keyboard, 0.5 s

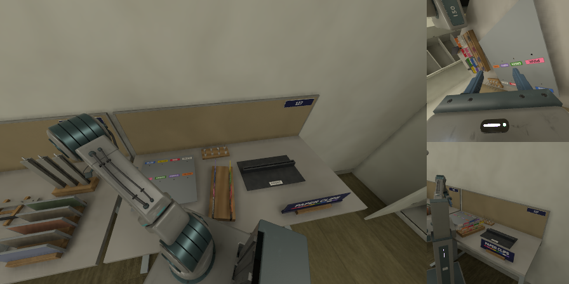R -404 590 428, 73 68 0, -65 71 28, 66. Base. Head -69 43. Camera 787, 0 68 73, 100 0 0

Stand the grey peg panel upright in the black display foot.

> a42 f48 w43 k5 q17 l11
